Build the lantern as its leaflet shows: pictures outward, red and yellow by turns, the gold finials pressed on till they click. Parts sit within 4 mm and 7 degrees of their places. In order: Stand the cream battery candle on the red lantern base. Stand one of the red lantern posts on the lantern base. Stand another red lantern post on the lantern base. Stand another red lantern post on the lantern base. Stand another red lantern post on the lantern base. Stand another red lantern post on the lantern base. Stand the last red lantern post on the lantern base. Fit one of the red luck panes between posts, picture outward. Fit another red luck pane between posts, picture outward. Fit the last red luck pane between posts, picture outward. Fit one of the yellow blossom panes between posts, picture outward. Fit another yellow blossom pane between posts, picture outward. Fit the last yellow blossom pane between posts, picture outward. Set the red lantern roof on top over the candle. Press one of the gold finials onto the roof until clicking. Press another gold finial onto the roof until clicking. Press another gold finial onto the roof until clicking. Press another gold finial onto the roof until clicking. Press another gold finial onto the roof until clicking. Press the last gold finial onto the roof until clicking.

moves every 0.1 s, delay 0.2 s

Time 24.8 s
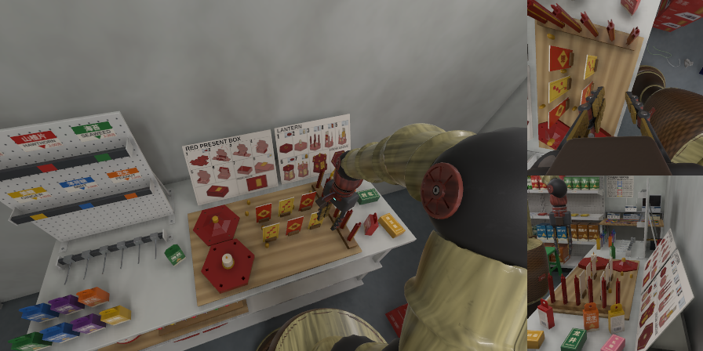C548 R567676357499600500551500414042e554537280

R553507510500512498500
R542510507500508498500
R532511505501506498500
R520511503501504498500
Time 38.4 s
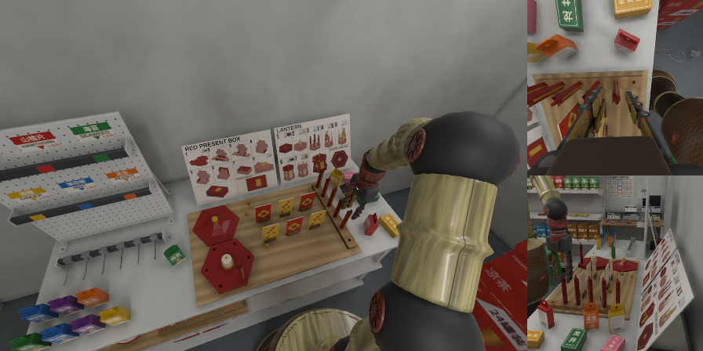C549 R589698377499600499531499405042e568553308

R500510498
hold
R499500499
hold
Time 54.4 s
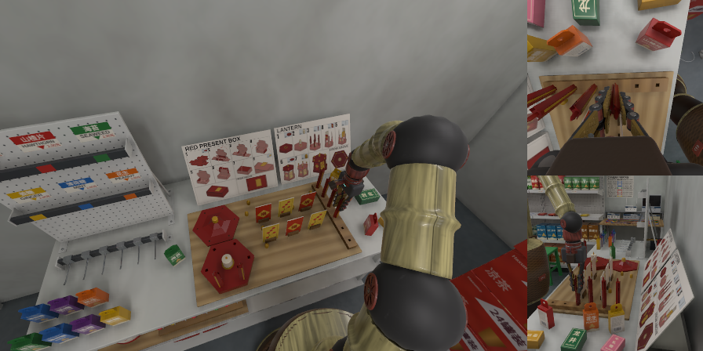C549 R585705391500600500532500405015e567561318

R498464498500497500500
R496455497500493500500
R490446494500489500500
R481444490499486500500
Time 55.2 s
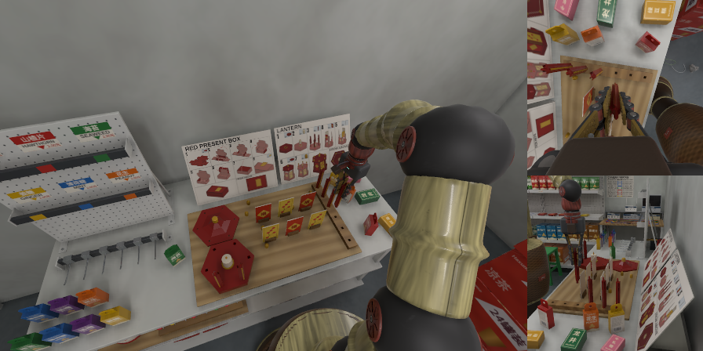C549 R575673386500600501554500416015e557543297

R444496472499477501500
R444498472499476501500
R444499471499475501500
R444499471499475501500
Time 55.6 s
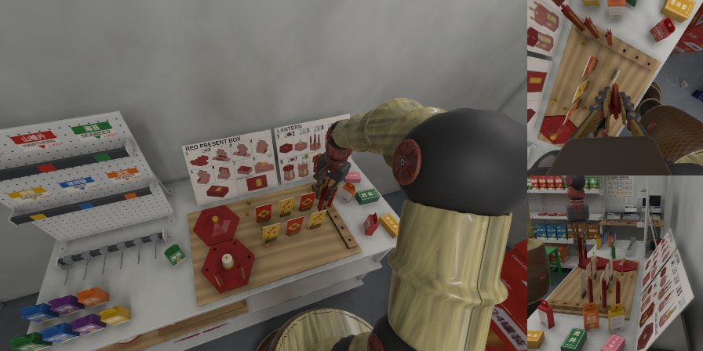C548 R552668375501600501579499438015e549539286

R444499471499475501500
R444500472499475502500
R445501472499476502500
R445503472500477502500
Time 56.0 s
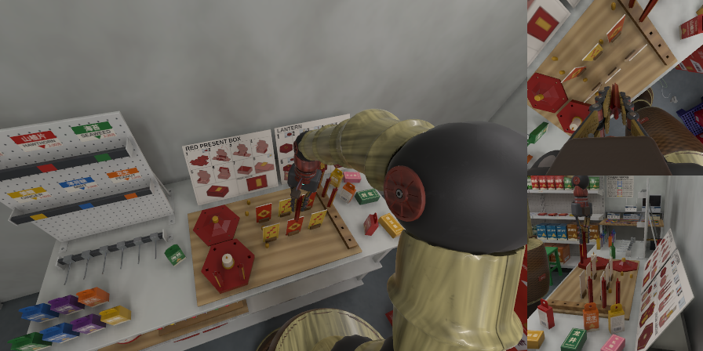C548 R528668363502600500596498471015e543537279

R446509472500478501500
R448516472499479501500
R452526475499481502500
R459534479499483502500
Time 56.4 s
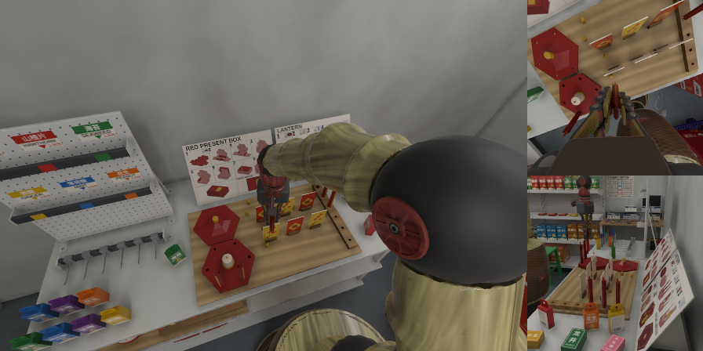C548 R504671351502600501600498504015e537537276

R472539485499486501500
R484539490500490501500
R493533494500494502500
R498525497500496502500
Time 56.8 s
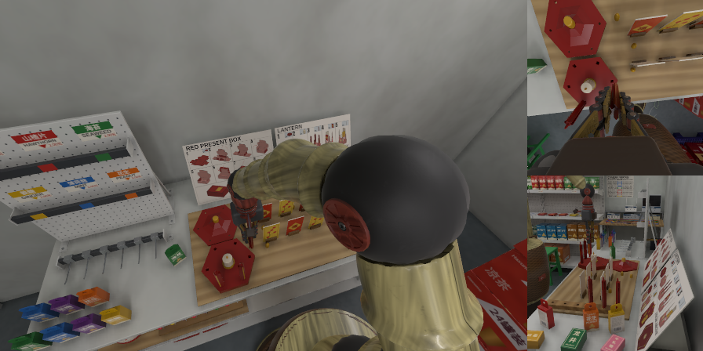C548 R489686344502600500596498527015e528542284

R501516498
R501509499
R501503499501500500500
hold
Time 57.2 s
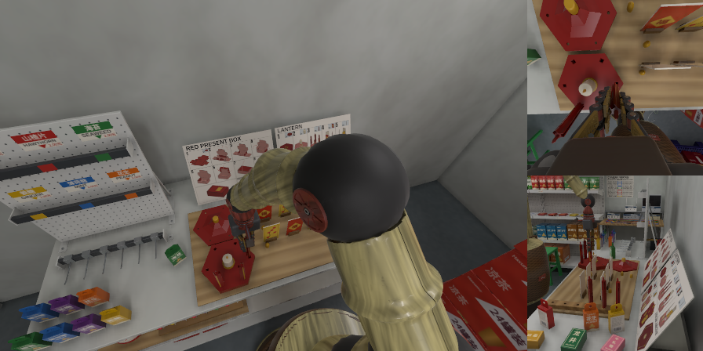C548 R488696342500600500595500532015e525546288

hold
hold
hold
hold
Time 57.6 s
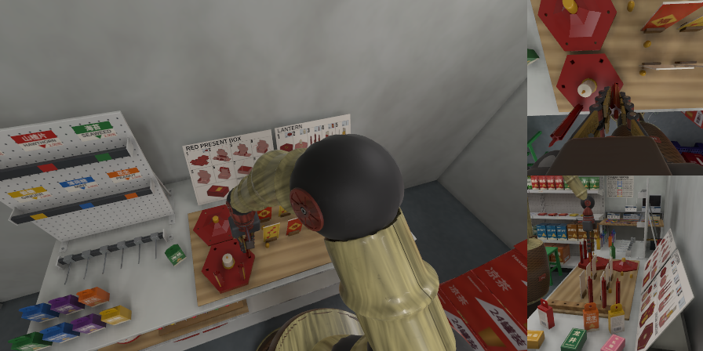C548 R488697343500600500595500532015e525546288

R502498500
R503498499
hold
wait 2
R501500499
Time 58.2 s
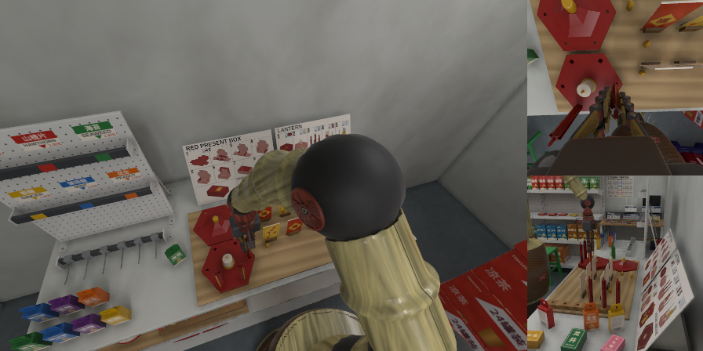C548 R488697343500600500595500532015e525546288

R501502499
R501503499
R501504499
R501504499
R501504499
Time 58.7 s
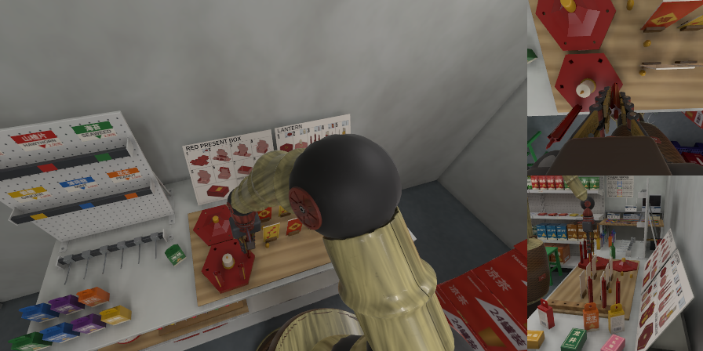C548 R488698343500600500595500532015e524547289

R501504499
R501504499
R501504499
R501504499
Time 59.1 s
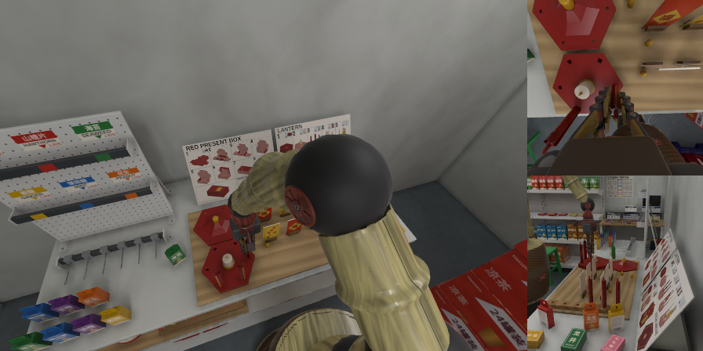C548 R488701342500600500595500532015e523548291

R501503499
R501501499
hold
hold
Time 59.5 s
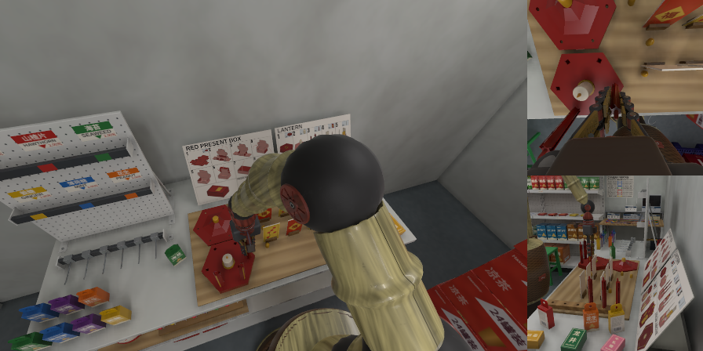C548 R488703343500600500595500532015e523549292

R501500499500500500519
hold
hold
hold
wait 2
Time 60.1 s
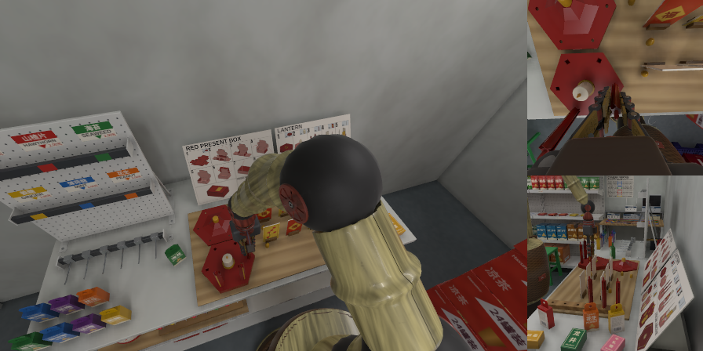C548 R488703342500600500595500532023e522549292

hold
hold
hold
hold
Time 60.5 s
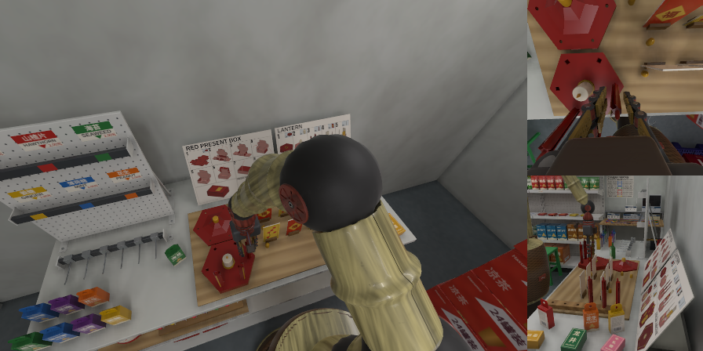C548 R488703342500600500595500532034e522549292

R501489499
R501479499
R501466499
R502457500
R507448504500497500500
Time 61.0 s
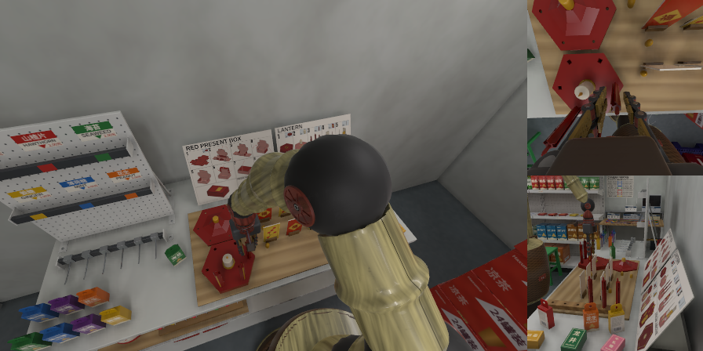C548 R488698342500600500595500532034e526545287

R514447508500494500508
R529459518499489500500
R543475528499485499500
R550486534500481499500
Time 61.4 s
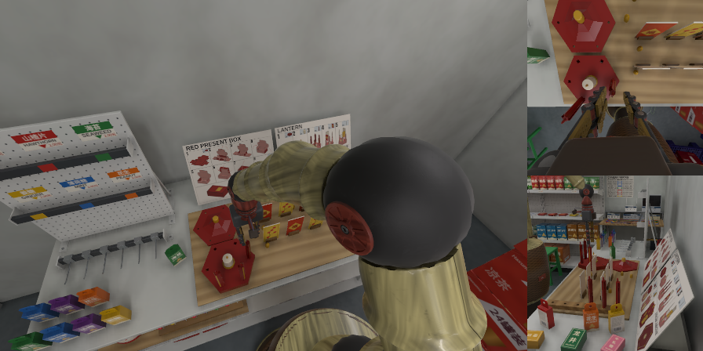C548 R492677345499600501593500538034e535538278

R552492535500477499500
R553495533500475499500
R553497533501474499500
R553498533501472499500
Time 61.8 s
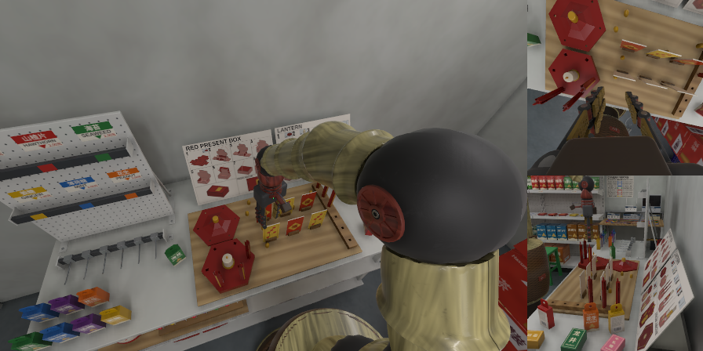C548 R513672359499600499577501564042e540538282

R553498533501471499500
R553499534501471499500
R553499534501471498500
R554500534501472498500
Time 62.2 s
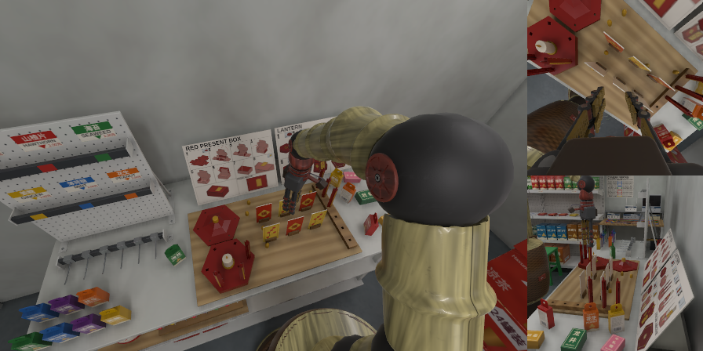C548 R534671374498600499545501589042e546541292

R553500534501473499500
R553502533501474499500
R553505533501475499500
R552511532501478499500
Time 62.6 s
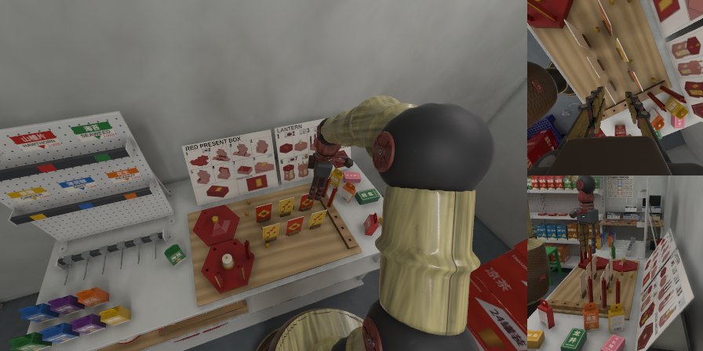C549 R556672389499600499505501600042e553546303

R548519531501481499500
R536533523501486499500
R522545513501491499500
R509547504
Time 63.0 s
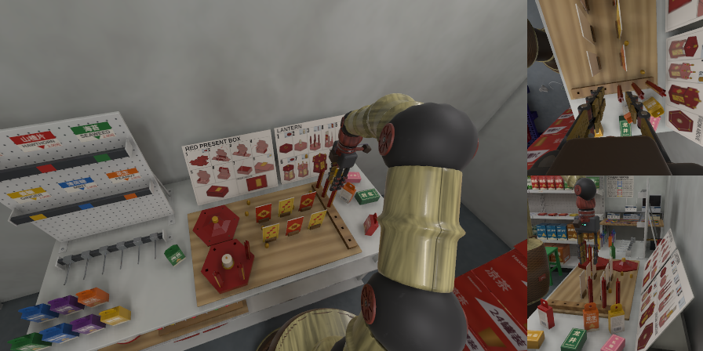C549 R577678403499600499474501597042e562556316

R502543500
R499534498
R499525499
R499516499
